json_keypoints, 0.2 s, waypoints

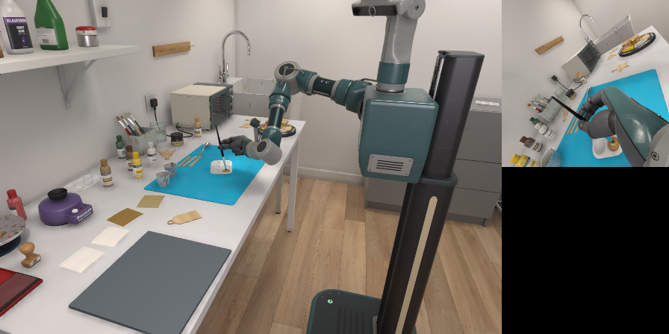R 588 -129 112, 97 8 -25, 8 -100 0, 4, tips 14 38 125, 23 57 125, 6 56 125, -10 43 56, -22 42 51. Base. Camera 146 957 554, 26 -87 -41, -96 -29 1
{"arm": {"points": [471.9, -137.9, 142.2, 586.8, -116.9, 112.1, 588.7, -140.6, 112.2], "thumb": [14.4, 37.6, 124.6], "index": [22.9, 56.7, 125.0], "middle": [5.5, 56.0, 125.3], "ring": [-9.9, 42.7, 56.1], "little": [-21.9, 41.6, 50.7]}, "base": [0.0, 0.0, 0.000]}

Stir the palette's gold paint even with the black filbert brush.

{"arm": {"points": [469.2, -133.6, 142.5, 584.2, -114.5, 112.5, 585.8, -134.4, 112.6], "thumb": [15.1, 53.1, 119.2], "index": [21.7, 49.1, 122.2], "middle": [5.3, 47.8, 121.5], "ring": [-10.0, 42.9, 56.1], "little": [-21.6, 41.7, 50.6]}, "base": [0.1, 0.1, 0.000]}
